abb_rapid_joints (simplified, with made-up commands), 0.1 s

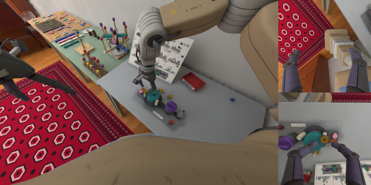R joints 109 3 -113 94 -68 18 143, 360 -113 142, 0 0 -100, 79 61 0, 35, tips 0 -26 146, 0 26 146. L joints 151 39 -122 130 -67 41 -93, 269 240 310, 0 0 -100, 0 -100 0, 126, tips 0 75 146, 0 -74 147. Torso joints 568. Base. Camera 68 -39 566, 53 -6 -84, -15 -99 -2
T_ROB_R: MoveAbsJ [109.5,3.0,-113.0,93.9,-68.0,18.0,142.6], v10, fine, tool0;
T_ROB_R: g_MoveTo 35.2;
T_ROB_R: Set_thumb [0.0,-26.1,145.6];
T_ROB_R: Set_index [0.0,25.8,146.2];
T_ROB_L: MoveAbsJ [151.1,38.9,-121.7,130.1,-67.3,41.3,-93.5], v10, fine, tool0;
T_ROB_L: g_MoveTo 126.1;
T_ROB_L: Set_thumb [0.0,74.6,146.0];
T_ROB_L: Set_index [0.0,-74.1,146.5];
Set_torso [568.3];
Set_base [0.0,0.0,0.0];

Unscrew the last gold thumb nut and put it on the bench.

T_ROB_R: MoveAbsJ [106.4,2.7,-113.3,93.3,-67.6,15.0,146.0], v150, fine, tool0;
T_ROB_R: g_MoveTo 35.3;
T_ROB_R: Set_thumb [0.0,-26.2,145.6];
T_ROB_R: Set_index [0.0,25.9,146.2];
T_ROB_L: MoveAbsJ [150.9,38.9,-121.7,130.2,-67.2,41.1,-93.4], v10, fine, tool0;
Set_torso [569.4];
